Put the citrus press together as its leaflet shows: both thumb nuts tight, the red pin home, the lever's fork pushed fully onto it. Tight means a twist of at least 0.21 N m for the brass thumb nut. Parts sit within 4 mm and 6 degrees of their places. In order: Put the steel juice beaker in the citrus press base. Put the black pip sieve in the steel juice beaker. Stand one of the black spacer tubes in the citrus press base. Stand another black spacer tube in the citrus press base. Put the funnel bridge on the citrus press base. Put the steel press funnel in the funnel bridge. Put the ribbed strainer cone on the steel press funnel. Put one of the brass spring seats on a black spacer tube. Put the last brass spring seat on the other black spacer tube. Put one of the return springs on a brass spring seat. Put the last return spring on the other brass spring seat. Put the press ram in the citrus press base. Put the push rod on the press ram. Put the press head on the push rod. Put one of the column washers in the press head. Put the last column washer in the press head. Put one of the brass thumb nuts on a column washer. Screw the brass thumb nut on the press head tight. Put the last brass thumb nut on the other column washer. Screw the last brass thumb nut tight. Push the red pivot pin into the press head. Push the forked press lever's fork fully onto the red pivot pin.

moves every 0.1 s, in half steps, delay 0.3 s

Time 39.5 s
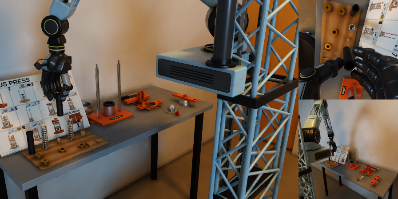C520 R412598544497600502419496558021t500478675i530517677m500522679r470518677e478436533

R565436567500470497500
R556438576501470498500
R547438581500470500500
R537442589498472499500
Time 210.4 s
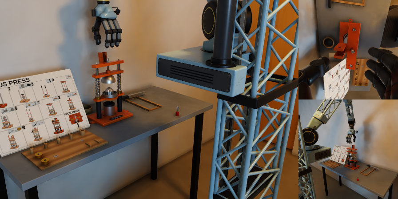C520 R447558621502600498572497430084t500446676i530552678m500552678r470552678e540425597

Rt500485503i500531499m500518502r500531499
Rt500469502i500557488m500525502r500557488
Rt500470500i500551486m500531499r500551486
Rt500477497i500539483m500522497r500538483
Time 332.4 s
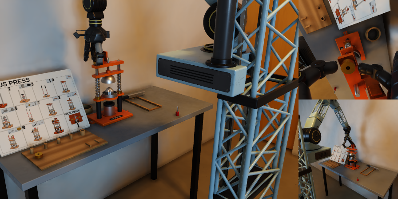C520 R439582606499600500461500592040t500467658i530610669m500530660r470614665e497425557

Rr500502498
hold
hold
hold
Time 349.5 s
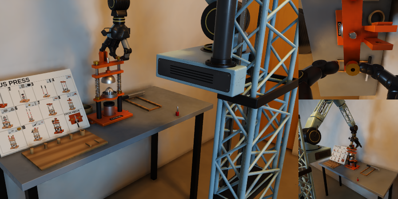C520 R465581627500600500434500575040t500469658i530624657m500532661r470616664e511421570

R461500553m500492498r500505496
R464502536m500498499r500504496
R485500497m500502500
R489498475m500504501r500504496
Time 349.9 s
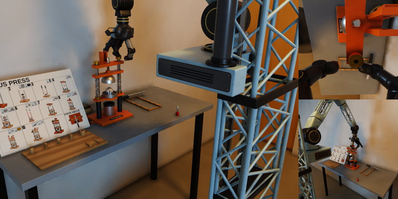C520 R467581631499600500434500575036t500469658i530624657m500528660r470620661e511422572

R483502473t500503500
R475502480
R472500487t500504499
R469500495t500505498
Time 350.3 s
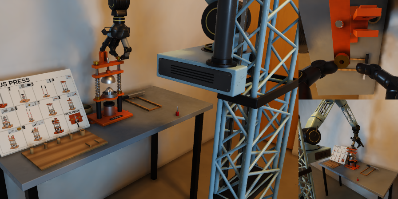C520 R463581633500600500434500575037t500467658i530624657m500527659r470621661e509424574

R477500498t500506498
R512500477t500507498r500505496
R544500453t500507498
R541498468t500503499r500503497
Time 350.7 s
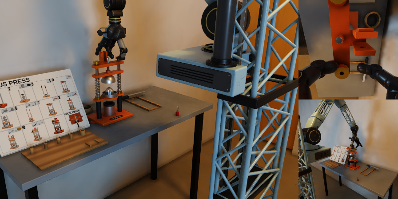C520 R458581630500600500434500575039t500466659i530624657m500528660r470621660e507424572

R516498502t500499500
R509502521t500497501m500496499
R515502523m500496499
R521500518m500496499
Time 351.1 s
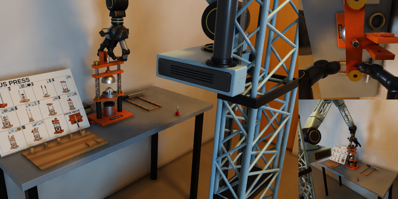C520 R463581623499600500434499575037t500472657i530624657m500532661r470625657e510421568

R525500513m500495498
R526500504m500494498
R522500504m500493498
R490500530
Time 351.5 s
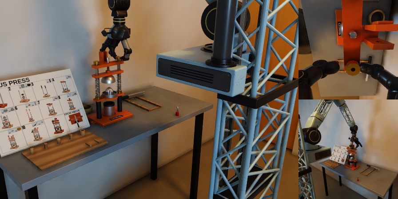C520 R465581628500600500434500575039t500470658i530624657m500532661r470625656e511421571

R460500552m500492497
R464502533m500498499
R485502497m500502501
R489498475m500503501
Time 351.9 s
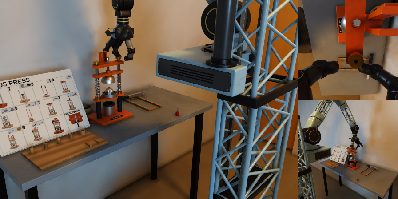C520 R468581631499600500434500575035t500469658i530624657m500528660r470625656e512422573

R481502472t500503499m500503501
R475502480
R472500487t500504499
R469500495t500505498
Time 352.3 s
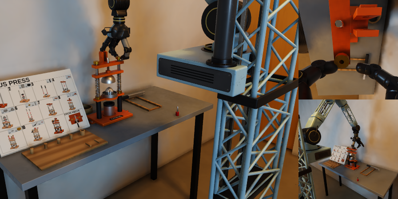C520 R463581633500600500434500575036t500467659i530624657m500527660r470625656e509424574

R475500497t500506498
R510500475
R546500454t500506498
R542498469t500502499
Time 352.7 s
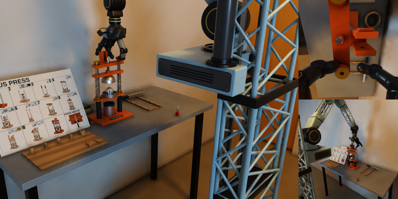C520 R458582630500600500434500575039t500466659i530624657m500528660r470625656e507424572

R516498502t500499500
R509504521t500498501
R515502523t500498501m500496499
R521498518m500496499
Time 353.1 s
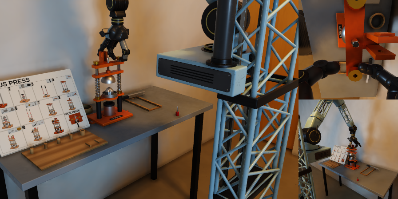C520 R463581623499600500434499575037t500472657i530624657m500532661r470625656e510421569

R523500512m500495498
R526502504m500494498
R522502504m500493498
R492500529
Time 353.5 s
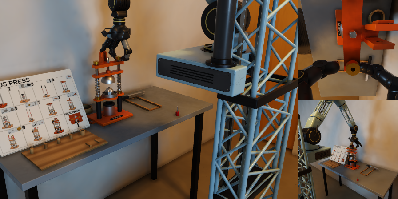C520 R465582628500600500434500575039t500470658i530624657m500532661r470625656e511422571

R460500552m500493497
R461502533m500498499
R484500495m500502501
R489498475
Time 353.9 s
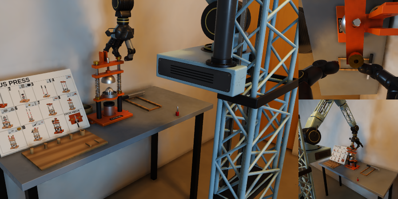C520 R468582631499600500434500575035t500470658i530624657m500528660r470625656e512422573

R483502473m500503501
R474502478t500503499
R472500487t500504499
R471500496t500505498
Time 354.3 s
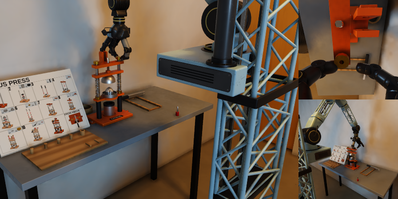C520 R463582633500600500434500575037t500467659i530624657m500527660r470625656e509424574

R477500498t500506498
R510500475t500507498
R544500453
R541498468t500502499
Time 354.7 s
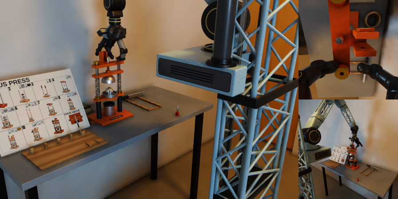C520 R458582630500600500434500575039t500466659i530624657m500528660r470625656e507424572

R516498502t500499500
R509502521t500498501
R515500523t500498501m500496499
R521500518m500496499
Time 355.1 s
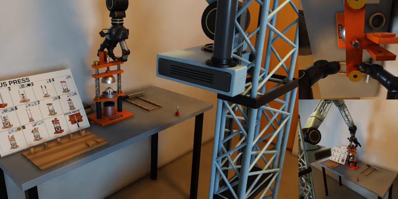C520 R463582623499600500434499575037t500472657i530624657m500532661r470625656e510421569

R525502513
R526502504t500499500m500494498
R524500500m500493498
R503500510
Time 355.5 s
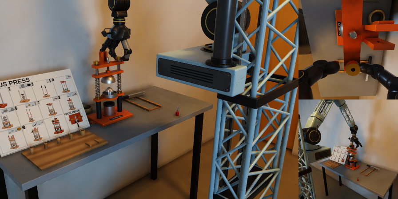C520 R465582628499600500434500575039t500470658i530624657m500532661r470625656e511422571

R479500519m500492497
R469500509
R471500492m500500499
R484498488m500503501
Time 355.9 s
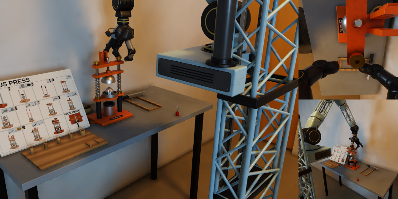C520 R468582629499600500434500575037t500470658i530624657m500529661r470625656e512421573

hold
hold
R490500490
R485500477m500501501
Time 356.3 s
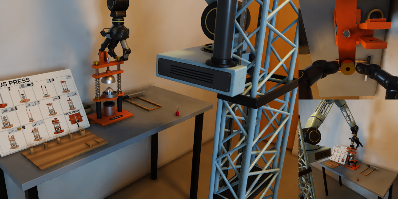C520 R463582629500600500434500575033t500469658i530624657m500526659r470625656e509423572

R498500469
R515500469
R514498491
R507500510
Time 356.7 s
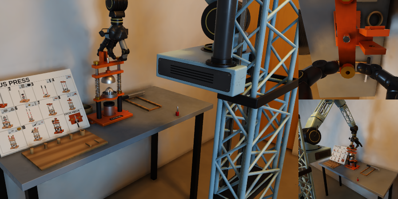C520 R461582627500600500434500575035t500469658i530624657m500528660r470625656e509423571

R509502521m500496498
R517500525
R522500521m500496498
R525502513
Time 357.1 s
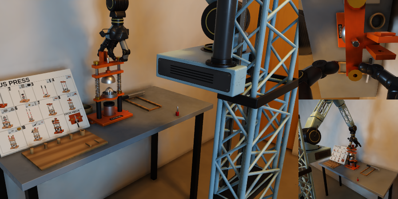C520 R463582624500600500434500575039t500469658i530624657m500531661r470625656e510421570

R526502504m500495498
R522500504m500494498
R490500530e487514508
R460500552m500493498e470528520
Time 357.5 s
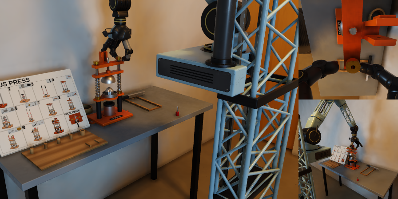C520 R466582628500600500434500575039t500469658i530624657m500531660r470625656e511422572

R461502533m500499500
R487500498m500502501
R489498477
R482500474t500504499
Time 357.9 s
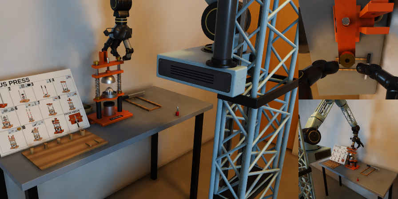C520 R464582634500600500434500575034t500469658i530624657m500526659r470625656e510424574

R475500480
R472500487t500506498
R471500496t500507498m500501500
R477500498
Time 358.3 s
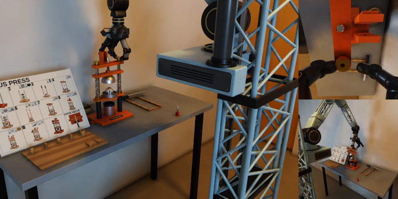C520 R462582632500600500434500575039t500466659i530624657m500527660r470625656e509424573

R512500477t500508498
R545500456t500507498
R542498469t500502499
R516498502t500498500
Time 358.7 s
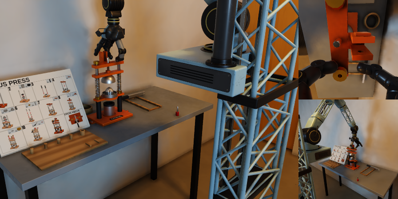C520 R457582629500600500434500575038t500467658i530624657m500528660r470625656e506425572

R509502521t500497501
R515500523t500497501m500496499
R521500518
R523500512m500495499
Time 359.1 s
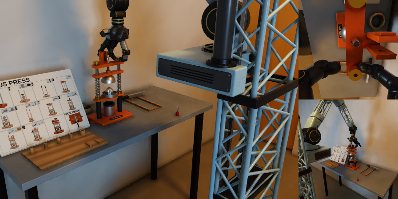C520 R463582624499600500434499575036t500472657i530624657m500531661r470625656e509421569

R526502504
R522500504m500494498
R490500530m500493498
R460500552m500493498
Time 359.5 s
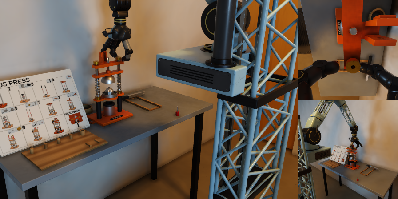C520 R466582628500600500434500575039t500470658i530624657m500532661r470625656e511422571

R463502535m500498500
R485500497m500502501
R488498476m500503501
R481502472t500503499
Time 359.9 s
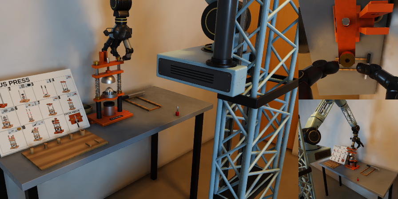C520 R464582634500600500434500575033t500470658i530624657m500526659r470625656e510424575

R475502480t500504499
R472500487t500505498
R469500495t500506498
R475500497t500507498
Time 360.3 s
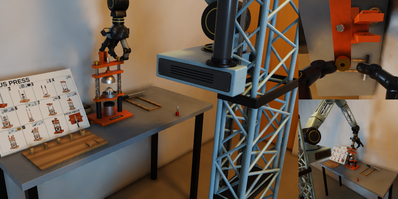C520 R462582632500600500434500575039t500466659i530624657m500528660r470625656e509424573

R510498475t500508498
R544498453t500507498
R541498468t500502499
R516500502t500498500
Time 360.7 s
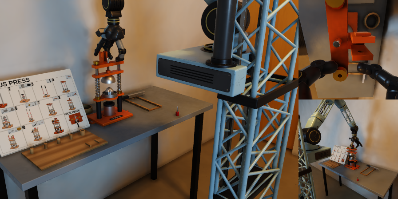C520 R457582629500600500434500575038t500467659i530624657m500528660r470625656e506425572

R508504523t500497501
R514500525m500497499
R521498518m500497499
R523500512m500496498
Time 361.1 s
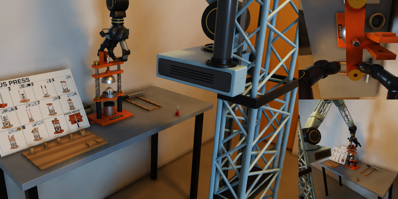C520 R463582624499600500434499575036t500472657i530624657m500531661r470625656e510421569

R526500504m500495498
R522500504
R490500530m500494498
R460500552m500493498
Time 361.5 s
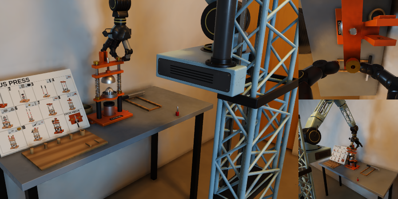C520 R466582628500600500434500575038t500470658i530624657m500531661r470625656e511422572

R464502533m500498500
R485500497m500502501
R488498476
R480502473t500503499
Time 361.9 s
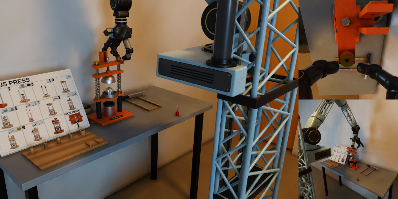C520 R464582634500600500434500575034t500470658i530624657m500526659r470625656e510424575

R474502478t500504498
R471500486t500505498
R469500495t500506498
R477500498t500507498
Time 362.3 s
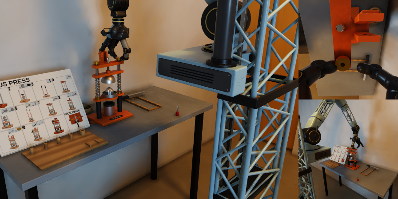C520 R462582632500600500434500575039t500466659i530624657m500528660r470625656e509424574

R512498477t500507498
R546498454t500507498
R541498468t500502499
R516500502t500498501
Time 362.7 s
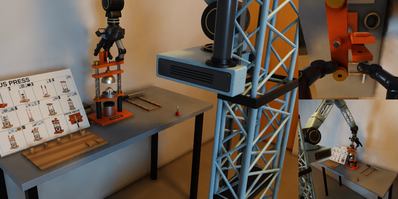C520 R457582629500600500434500575038t500467658i530624657m500528660r470625656e506425572

R509504521
R515500523m500496499
R521498518
R523500512t500499500m500495498
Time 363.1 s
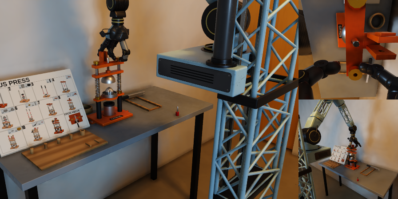C520 R463582624499600500434499575036t500472657i530624657m500531661r470625656e510421570

R525502506
R524500500m500494497
R503500510
R479500519m500493497
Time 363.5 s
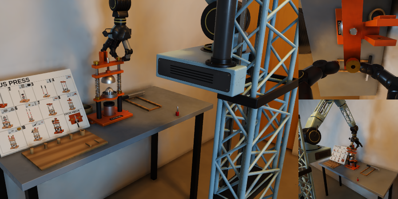C520 R466582628500600500434500575038t500470658i530624657m500532661r470625656e511422572

R469500509
R471500492m500500501
R484498488m500503501
Rm500503502
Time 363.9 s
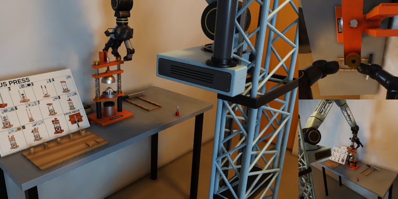C520 R467582631500600500434500575034t500470658i530624657m500527659r470625656e511422573

hold
R500500500
hold
hold
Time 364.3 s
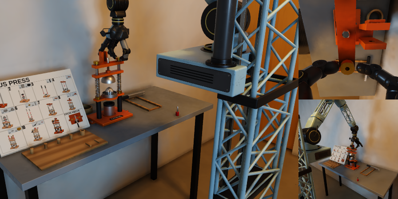C520 R463582629500600500434500575035t500469658i530624657m500527659r470625656e509423572

R491500489
R486500475
R497500466
R515498469
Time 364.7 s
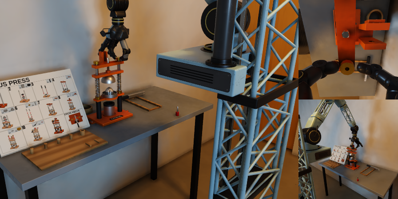C520 R462582629500600500434500575036t500469658i530624657m500528660r470625656e509423572

R516498492
R508500513
R508502523
R515500523m500497498
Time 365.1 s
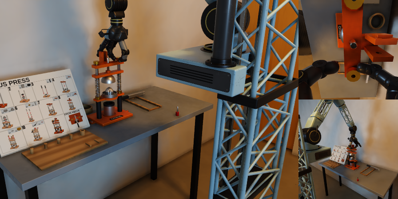C520 R462582623500600500434500575037t500469658i530624657m500529661r470625656e510421569

R521500518m500497498
R525500513m500496498
R528500506m500495498
R524500505m500494498
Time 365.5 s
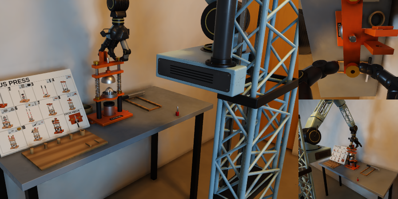C520 R464582627500600500434500575039t500469658i530624657m500531661r470625656e510422571

R490500530m500493498e486514509
R458500554m500493498e469528519
R461502533m500498500e476520512
R487502498m500502501e492502497
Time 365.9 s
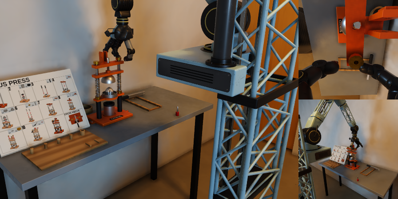C520 R469582629499600500434500575039t500469658i530624657m500532660r470625656e513421572

R489498477e497496488
R482502474t500504499e493496485
R474500478t500505499e489500485
R472500487e485504489
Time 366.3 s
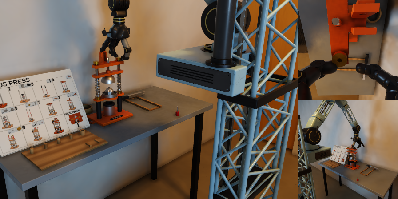C520 R463582635500600499434500575037t500466659i530624657m500526659r470625656e509424574

R471500496t500507498e486508495
R477500498e490506497
R509500474t500508497
R543500455t500508497
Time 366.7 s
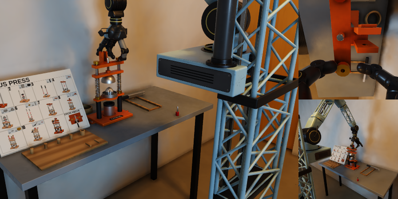C520 R459582630500600500434500575039t500466659i530624657m500528660r470625656e507424572

R542498469t500503499
R518498503t500498500
R508502523t500497501
R516500526t500497501m500496498
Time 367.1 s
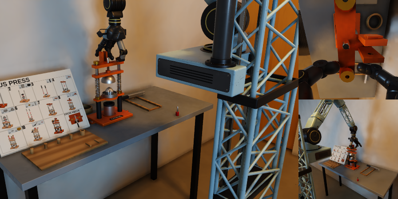C520 R461582625500600500434500575033t500472657i530624657m500528660r470625656e508422569

R521498518m500496499
R525500510
R526502504m500494498
R522500501m500494498
